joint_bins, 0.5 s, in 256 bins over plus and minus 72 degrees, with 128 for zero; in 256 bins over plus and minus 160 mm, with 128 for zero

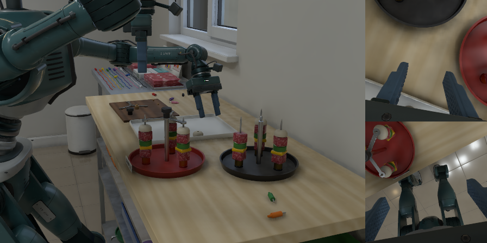R joints 117 29 -84 110 -61 98 -95, 346 -69 333, 0 0 -100, 0 -100 0, 110. L joints 67 49 -66 83 -89 72 -38, 559 223 117, 18 -42 -89, -92 -40 0, 50. Torso joints 385. Base. Camera 369 -1086 499, 7 95 -30, 100 -7 0

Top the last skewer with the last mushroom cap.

128 128 128 128 128 128 128 255 115 144 131 126 135 120 108 116 128 128 128 128
